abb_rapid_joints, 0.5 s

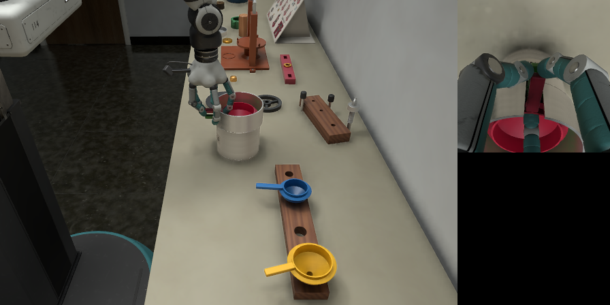R joints -20 51 115 1 14 -21, 466 151 882, -1 0 -100, 77 64 -1, 61, tips 0 -14 146, 17 -4 147, 32 45 146, -30 36 148, -53 -17 146. Torso joints 860. Base. Camera 526 -740 1413, 0 80 -61, 100 0 0
MoveAbsJ [-20.2,51.1,115.1,0.8,14.1,-20.7], vmax, fine, tool0;
g_MoveTo 60.9;
Set_thumb [0.0,-14.1,145.9];
Set_index [16.7,-3.6,147.3];
Set_middle [32.1,44.5,146.4];
Set_ring [-29.7,35.7,148.0];
Set_little [-52.5,-16.9,146.3];
Set_torso [860.2];
Set_base [0.0,0.0,0.0];

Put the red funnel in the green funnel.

MoveAbsJ [-20.2,52.4,114.6,0.8,13.3,-20.6], vmax, fine, tool0;
g_MoveTo 46.1;
Set_thumb [0.0,-18.3,145.3];
Set_index [13.7,-1.5,142.8];
Set_middle [32.1,45.0,146.1];
Set_ring [-27.0,34.4,145.9];
Set_little [-53.4,-17.2,146.5];
